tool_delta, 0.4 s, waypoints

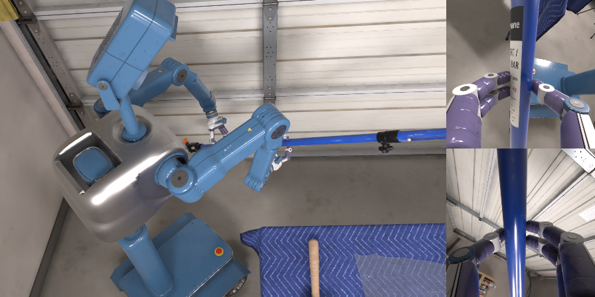R 145 1240 993, 57 6 82, -47 -80 38, 24, tips 0 -28 147, 12 14 145, -12 13 144. L -141 1476 1183, 24 73 -64, -69 -33 -64, 24, tips 0 21 145, 12 -20 146, -12 -19 145. Camera 2216, -7 78 62, 100 9 0

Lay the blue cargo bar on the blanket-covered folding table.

R508468489504495526485t500530488i500489495m500491497 L506511449492473494486t500479491i500516494m500515495
